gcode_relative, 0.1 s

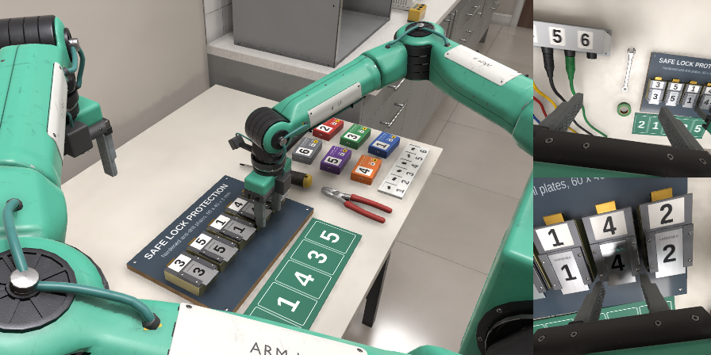R 584 -117 855, 0 0 -100, 4 -100 0, 52. L 681 233 1109, 0 0 -100, 0 -100 0, 110. Camera 158 517 1532, 45 -66 -61, -83 -56 0

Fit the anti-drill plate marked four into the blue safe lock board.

T1 G91 G1 X-4.6 Y-0.4 Z2.5 A0.2 B0.1 C0.2 S59.9
